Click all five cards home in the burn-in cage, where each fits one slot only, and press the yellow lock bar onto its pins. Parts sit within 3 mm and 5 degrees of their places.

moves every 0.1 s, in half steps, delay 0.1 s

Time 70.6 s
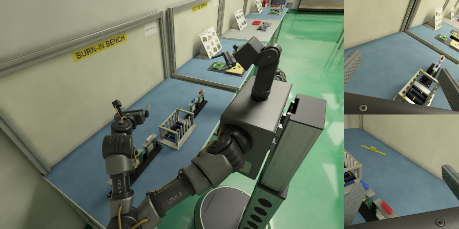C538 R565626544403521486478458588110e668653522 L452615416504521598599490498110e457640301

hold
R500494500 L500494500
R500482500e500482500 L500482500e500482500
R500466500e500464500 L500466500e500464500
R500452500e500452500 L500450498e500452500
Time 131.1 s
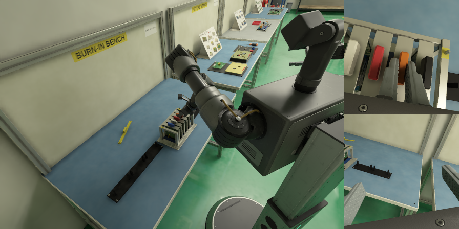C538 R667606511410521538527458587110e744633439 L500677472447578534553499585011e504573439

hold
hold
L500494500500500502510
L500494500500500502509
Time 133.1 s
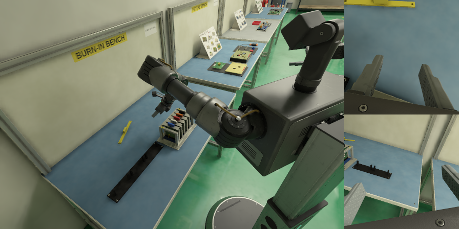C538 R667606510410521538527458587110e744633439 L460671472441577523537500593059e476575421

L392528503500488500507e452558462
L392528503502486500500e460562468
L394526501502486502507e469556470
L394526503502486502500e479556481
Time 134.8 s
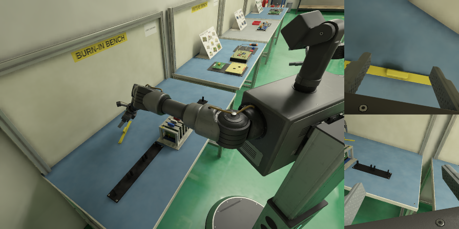C538 R667606511410521538527458587110e744633439 L405685472437577509515500599084e466603414

hold
hold
L500504500500500500494
L500518500
L500534500500500500486
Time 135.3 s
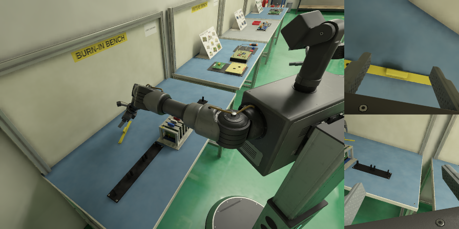C538 R667606510410521538527458587110e744633439 L406685473436577509514500599084e466604415

L500546500
L500552500502502500493
L500552500
L500552500500500502495
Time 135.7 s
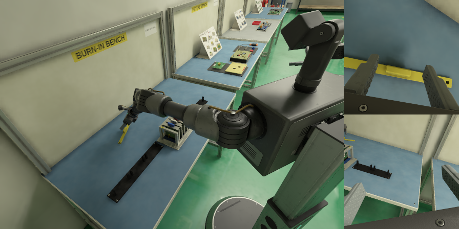C538 R667606511410521538527458587110e744633439 L406694473437577509514500599063e468610416

L500544502
L502538502500500500500
L500520500
L500508498
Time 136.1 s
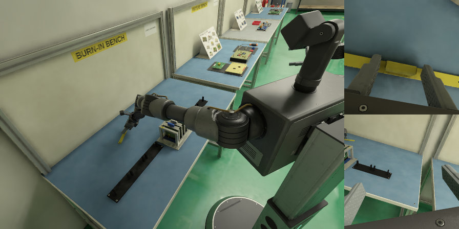C538 R667606511410521538527458587110e744633439 L406703473436576509514500599058e472618418

hold
L500500500500500500460
L500500500500500500460
L500500500500500500460
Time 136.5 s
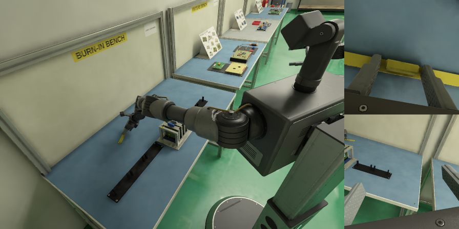C538 R667606510410521538527458587110e744633439 L406704473436577509514500599058e472619418

L500498500500500500460
L500500500500500500460
L500500500500500500490
L500500500500500500490
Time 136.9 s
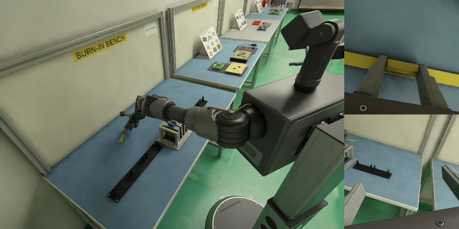C538 R667606510410521538527458587110e744633439 L406704473436577509514500599043e472619418

L500500500500500500490
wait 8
L498498498
hold
hold
L502500500
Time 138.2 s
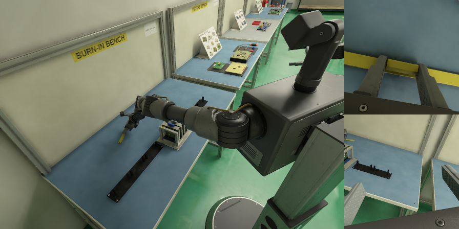C538 R667606511410521538527458587110e744633439 L405704473436577509514500599043e472619418

hold
L500488500
L500466500
L500436500
L504410500
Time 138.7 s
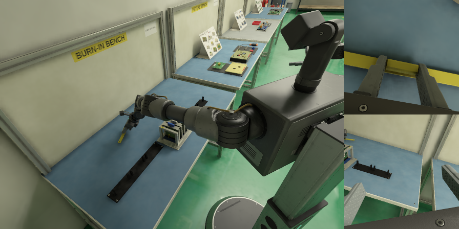C538 R667606511410521538527458587110e744633439 L406702473436576509515500599043e470616417

L512394499500502500500
L524388497500504500500
L540396496500506500500
L560406497500508500500
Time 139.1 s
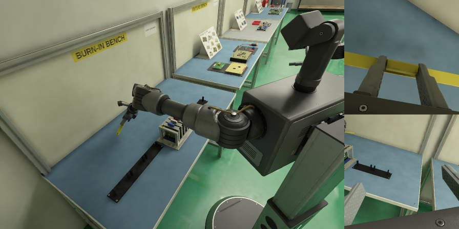C538 R667606511410521538527458587110e744633439 L408682473436576511516500599043e464601412

L580424496500510500500
L594442495498512500500
L606462495498516500500e502458494
L612478496498516498500e512458507
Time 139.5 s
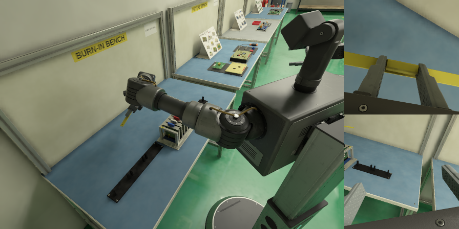C538 R667606510410521538527458587110e744633439 L423665472437576516523499597043e461589406

L614492494498516498500e521458519
L616498494498516500500e531456530
L618502494498516500500e542452540
L618504494498516498500e550456547
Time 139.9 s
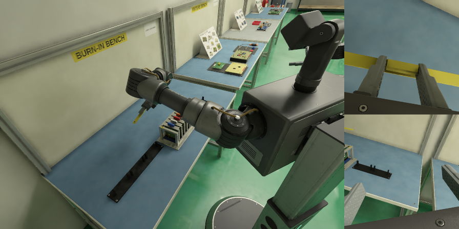C538 R667606510410521538527458587110e744633439 L446662471439576523535500594043e464580409

L618502494498516498500e558458551
L618502494498516500500e565462555
L616504494500516500500e577462560
L608510493500516500500e581468558
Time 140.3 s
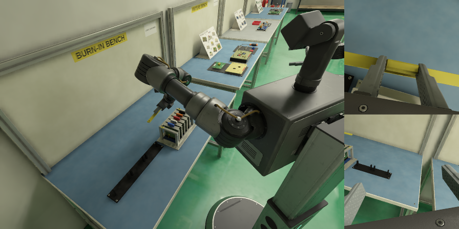C538 R667606511410521538527458587110e744633439 L470662470443576529545500589043e475571419

L584520494498512500500e564492549
L548534496498506498500e536516534
L518534499
L502520500
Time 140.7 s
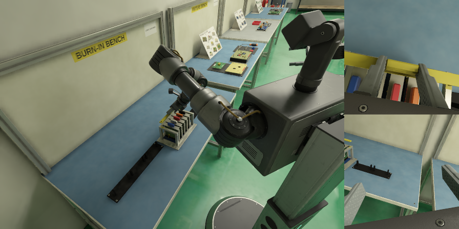C538 R668606511410521538527458587110e744633439 L487666470445576534553500585043e488569429

L498506498500502500500
hold
hold
hold
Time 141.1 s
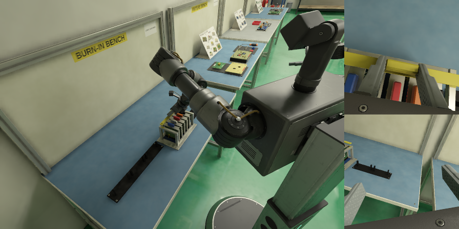C538 R667606511410521538527458587110e744633439 L487669470446577534553500585043e488571430

hold
hold
L498500502
hold
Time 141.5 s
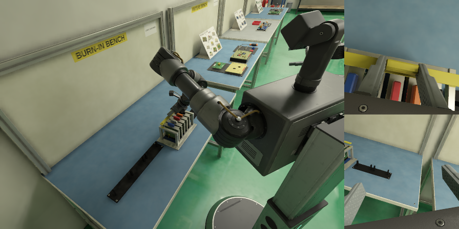C538 R667606511410521538527458587110e744633439 L487669470446577534553500585043e488571430

hold
hold
L500508498
L500516498
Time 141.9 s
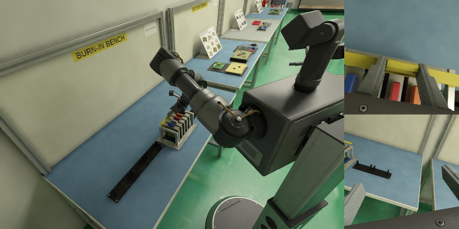C538 R667606511410521538527458587110e744633439 L487669470446577534553500585043e488571430

L500520498
L502518500
L502516500
L500514500
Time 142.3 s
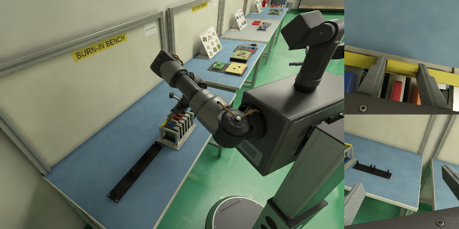C538 R667606511410521538527458587110e744633439 L487673470446577534553500585043e488574431

L500510500
hold
hold
hold
L500508498
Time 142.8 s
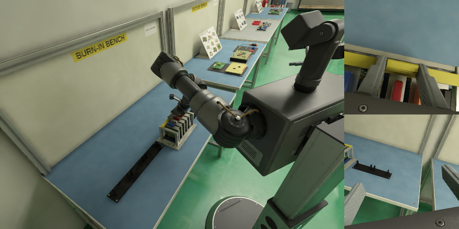C538 R667606511410521538527458587110e744633439 L487674470446577534553500585043e488576432

L500516498
L500522500
L500528500
L500528500
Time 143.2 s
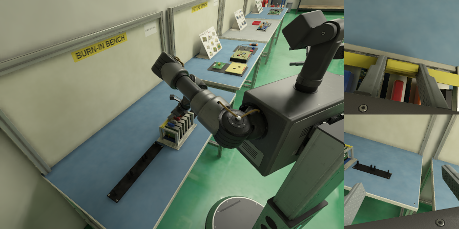C538 R668606510410521538527458586110e744633439 L487675470445576535553500585043e489577432

L500524500
L500510500
L500494500
L500490500
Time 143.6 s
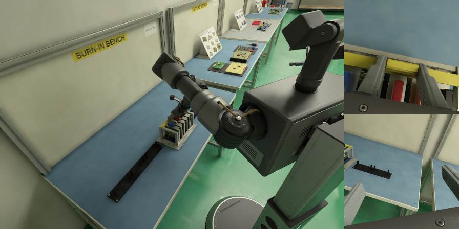C538 R667606510410521538527458587110e744633439 L487675470444575535553500585043e489577433

hold
L500490500
hold
hold
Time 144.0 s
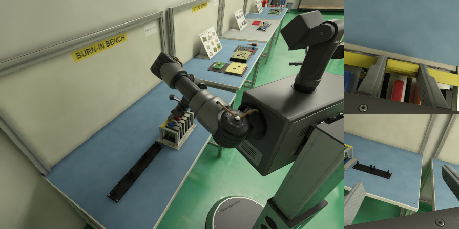C538 R667606511410521538527458587110e744633439 L487675470446577534553500585043e488576432

L500490500500500500513
hold
hold
hold
hold
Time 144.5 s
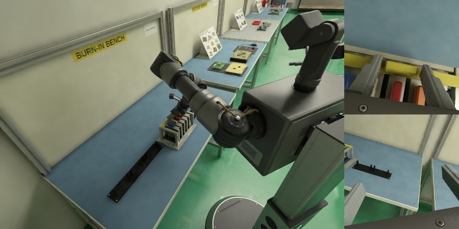C538 R667606511410521538527458587110e744633439 L487673470446577534553500585056e488575431

hold
L500500500
L500482500
L500460498500500500503
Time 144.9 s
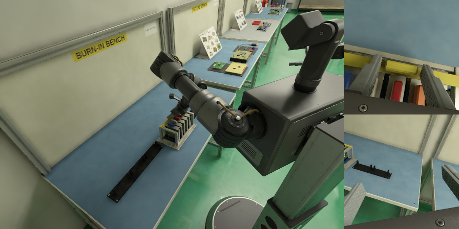C538 R667606511410521538527458587110e744633439 L487673470446577534553500585056e488575431

L502434494e505442480
L506420490500500500511e517422477
L515412479e525412473
L524410467500500500509e538402468
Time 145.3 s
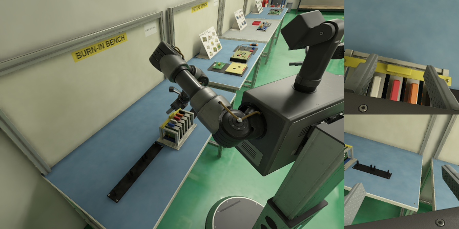C538 R667606511410521538527458587110e744633439 L488660468446577534553500585067e489564428

L528418461e542408466
L526426459498498500504
L522444467498498500500
L515462479
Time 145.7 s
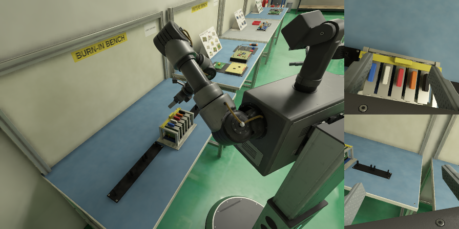C538 R667606510410521538527458587110e744633439 L494643461446577534553500585080e496546421

L506482490
hold
L500500500
hold
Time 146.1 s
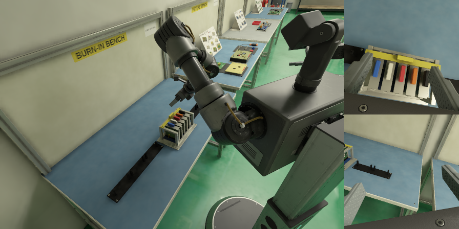C538 R667606511410521538527458587110e744633439 L495640459445577534553500585080e498542418

hold
hold
hold
hold
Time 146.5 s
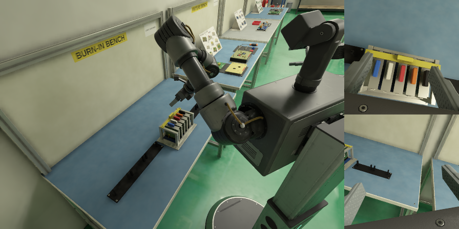C538 R667606510410521538527458587110e744633439 L495640459445577533553501585080e498542418

hold
hold
hold
hold
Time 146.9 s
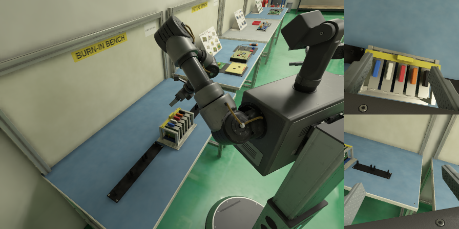C538 R667606511410521538527458587110e744633439 L495640459445577533553501585080e498542418

done
